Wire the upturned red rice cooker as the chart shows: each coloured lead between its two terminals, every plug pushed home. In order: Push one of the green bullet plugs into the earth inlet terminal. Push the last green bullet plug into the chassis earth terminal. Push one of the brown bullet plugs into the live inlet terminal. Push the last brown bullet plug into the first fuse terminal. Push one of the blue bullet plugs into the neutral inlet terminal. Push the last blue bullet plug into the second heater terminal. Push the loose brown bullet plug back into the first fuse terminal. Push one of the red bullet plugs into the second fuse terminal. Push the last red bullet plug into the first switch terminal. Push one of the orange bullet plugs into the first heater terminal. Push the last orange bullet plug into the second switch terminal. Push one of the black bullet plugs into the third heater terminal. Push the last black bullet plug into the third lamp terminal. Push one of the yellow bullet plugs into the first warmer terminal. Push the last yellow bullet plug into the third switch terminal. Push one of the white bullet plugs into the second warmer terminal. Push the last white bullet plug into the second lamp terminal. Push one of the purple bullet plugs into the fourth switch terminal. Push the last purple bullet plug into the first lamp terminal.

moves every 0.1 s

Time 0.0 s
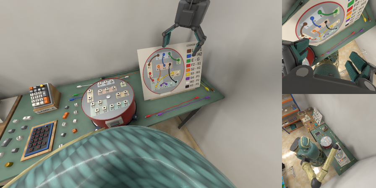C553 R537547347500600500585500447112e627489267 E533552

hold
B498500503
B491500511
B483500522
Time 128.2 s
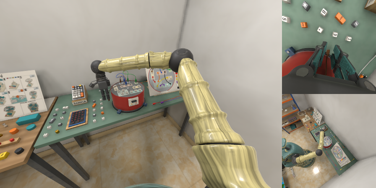C534 R428604396498600504459496591023e546531371 E482534

R500512500
R500507500
R499504500
hold
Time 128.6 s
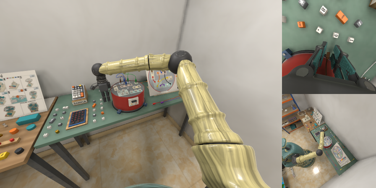C534 R428608396498600504459496591023e546533371 E482534

hold
R500500500500500500486
hold
R500500499
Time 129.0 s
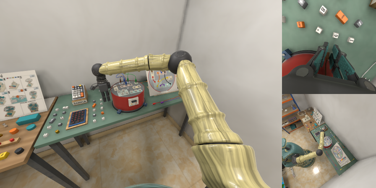C534 R428608396498600503459496591011e546533371 E482534

hold
R500499500
R500500500500500500497
R500500500
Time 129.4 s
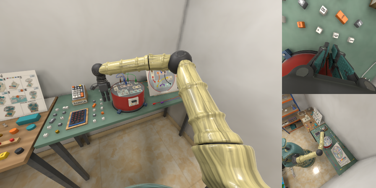C534 R428608396498600503459496591010e546533371 E482534

hold
hold
R500485500
R499469500e502488495
R499453499e501483493
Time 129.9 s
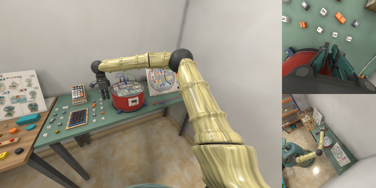C534 R428601396498600504459496591010e546530370 E482534

R499447499e500479491
R499442500e499476489
R500441501500499500500e498477489
R503443503500495500500e499481490
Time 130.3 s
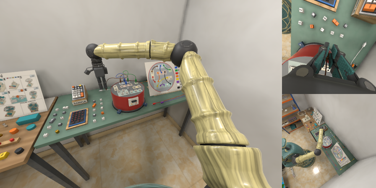C534 R428577396498600504458496591010e546520366 E482534

R507445505499489500500e501484491
R511448507499482499500e502487493
R513447508499476499500e502489494
R515449509499474499500e501491495
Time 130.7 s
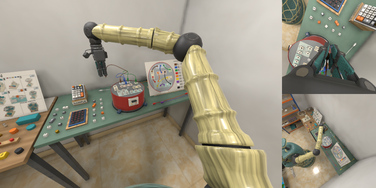C534 R432554398498600502437497578010e547514363 E482534

R517450511499474499500e500491495
R517451512499475498500e498483490
R515455512499475498500e493472483
R500473514498474497500e477475483
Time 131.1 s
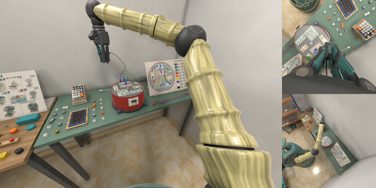C534 R438535403499600500415499552010e546507358 E482534

R485495516496474496500e460488489
R473518517495475494500e450499494
R470529514496475493500e446505496
R469532510497475492500e444508494
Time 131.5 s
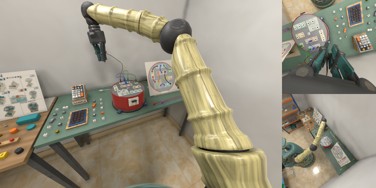C534 R432535409507600494402508516010e527505354 E482534

R469533510497475492500e444515496
R471535511498475491500e447518495
R478537509499476492500e459516495
R501534500499484498500e505502503
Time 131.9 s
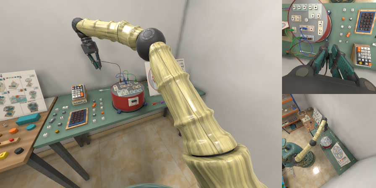C534 R418551414523597495406521475010e506512352 E482534

R526529492500492505500e553488511
R546523487500497510500e578474506
R550520483499499512500e584477502
R543522484499500511500
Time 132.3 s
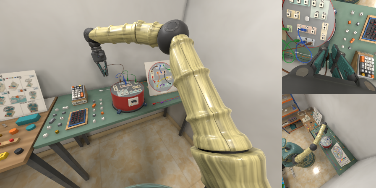C534 R433563410513599497406511467010e532504355 E482534

R536526490500500510500
R525525495500501507500
R515519497500501505500
R507511498
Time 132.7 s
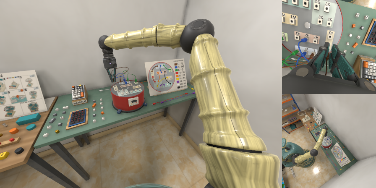C534 R445572407502600497406501467010e552505357 E482534

hold
hold
hold
hold
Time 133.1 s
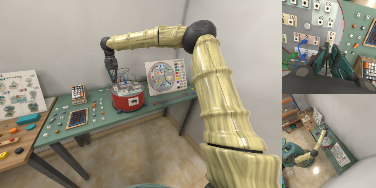C534 R446573407501600497405500467010e553505357 E482534

R497499501500494500500
R494499503500487500500
R491499505500481500500
R490498507500477500500
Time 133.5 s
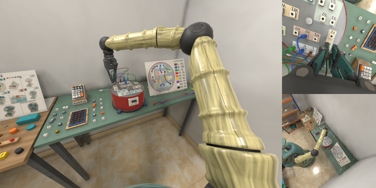C534 R443573408501600497412500452010e551507358 E482534

R489497507500476500500e489512508
R489497507500476500500
R489498508500475500500
R491498506500477500500
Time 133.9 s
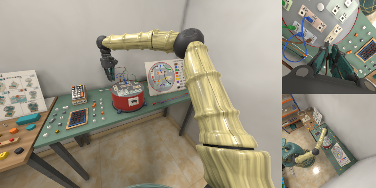C534 R439572412502600497436500423010e546511361 E482534

R504501497500485499500
R519503490500493500500
R523503488
R518502490
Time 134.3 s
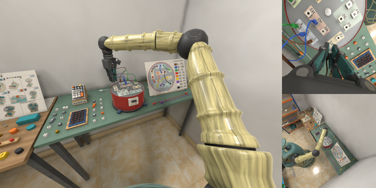C534 R444573409503600498448500415010e552511361 E482534

R508502494e511501500
Re503502501
hold
hold
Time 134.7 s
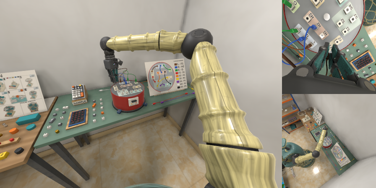C534 R446573408503600498448500415010e555511361 E482534

R487498507500502499500
R474495516500505499500
R460493523500507500500
R453491528501508500500e442511502
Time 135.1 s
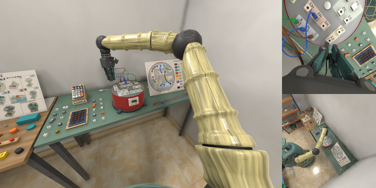C534 R436571414503600497442499418010e542512361 E482534

R450490530501509500500e434516501
R450492529501509500500e432518497
R456492526501508500500e435519493
R461492523502507500500e437521490
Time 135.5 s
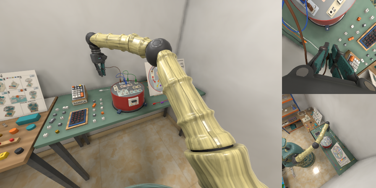C534 R416567425503600496432499426010e513521360 E482534

R469495514
R486502489502499500500
R504506467501494500500
R519507455501491501500e555473505
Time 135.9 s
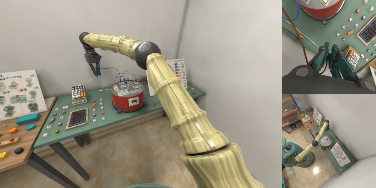C534 R409568422504600497433500426010e507521358 E482534

R524510450500489501500e559476505
R528512450499488500500e557481503
R533510456499490500500e553485502
R543506477499494500500e553491502
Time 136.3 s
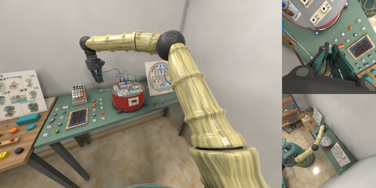C534 R421573403504600499445501416010e531512360 E482534

R552503498e553496503
R552501511e547500502
R544500514e538502502
R532500512
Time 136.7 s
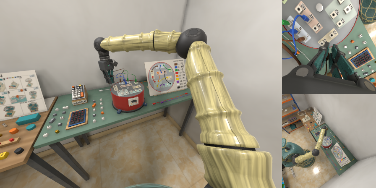C534 R441574405503600499447501415010e551511361 E482534

R522500509
R511500504
R503499501
hold
